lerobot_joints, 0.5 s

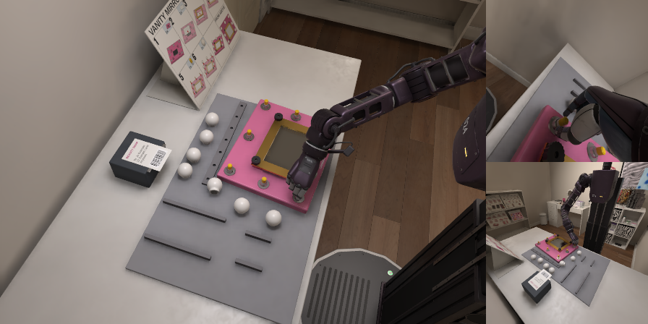R joints 14 33 -48 98 -120 51 132, 361 -40 58, 5 5 -100, 17 98 6, 11, tips 12 23 104, 12 56 106, 5 37 58, -9 34 51, -19 34 46. Torso joints 833. Base. Camera 374 517 943, 15 -55 -82, -95 -32 4
{"j1.pos": 13.8, "j2.pos": 33.1, "j3.pos": -48.1, "j4.pos": 97.9, "j5.pos": -120.3, "j6.pos": 50.8, "j7.pos": 131.8, "grip.pos": 13, "thumb_x.pos": 12.5, "thumb_y.pos": 23.2, "thumb_z.pos": 104.4, "index_x.pos": 12.5, "index_y.pos": 56.3, "index_z.pos": 105.7, "middle_x.pos": 5.4, "middle_y.pos": 36.6, "middle_z.pos": 57.5, "ring_x.pos": -8.6, "ring_y.pos": 33.7, "ring_z.pos": 51.0, "little_x.pos": -18.6, "little_y.pos": 33.5, "little_z.pos": 46.3, "t1.pos": 833.1, "forward.pos": 0.0, "left.pos": 0.0, "turn_left.pos": 0.0}

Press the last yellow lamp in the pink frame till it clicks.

{"j1.pos": 16.7, "j2.pos": 32.7, "j3.pos": -48.4, "j4.pos": 101.0, "j5.pos": -123.0, "j6.pos": 58.1, "j7.pos": 138.6, "grip.pos": 13, "thumb_x.pos": 12.6, "thumb_y.pos": 23.1, "thumb_z.pos": 104.4, "index_x.pos": 12.4, "index_y.pos": 55.8, "index_z.pos": 105.7, "middle_x.pos": 5.5, "middle_y.pos": 36.2, "middle_z.pos": 60.2, "ring_x.pos": -8.6, "ring_y.pos": 34.0, "ring_z.pos": 55.1, "little_x.pos": -17.9, "little_y.pos": 33.2, "little_z.pos": 48.3, "t1.pos": 833.1, "forward.pos": 0.1, "left.pos": -0.1, "turn_left.pos": 0.0}
